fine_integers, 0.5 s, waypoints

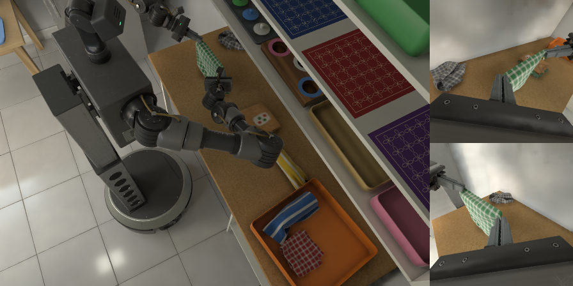R 493 -65 1059, 68 62 -39, 72 -67 18, 2. L 518 153 1060, 58 -69 -43, -78 -63 -4, 2. Base. Camera -63 -752 2175, 27 35 -90, 82 -57 2
49302,-6469,105875,-21403,-10869,-15255,190,51808,15291,105998,21030,-10348,13584,184,0,0,0

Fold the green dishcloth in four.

46053,-6015,102606,-21810,-13258,-13912,0,48389,15583,102685,21593,-12465,12718,0,-2,-1,-1
